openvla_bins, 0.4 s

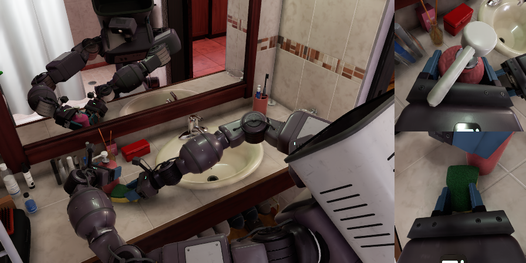R -245 222 1207, -87 42 26, -3 -57 82, 37. L -329 141 1225, 34 -15 93, 93 20 -31, 71. Camera 1699, -1 -82 -57

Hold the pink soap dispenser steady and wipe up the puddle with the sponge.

119 131 123 128 128 128 88 128 128 128 128 128 128 176
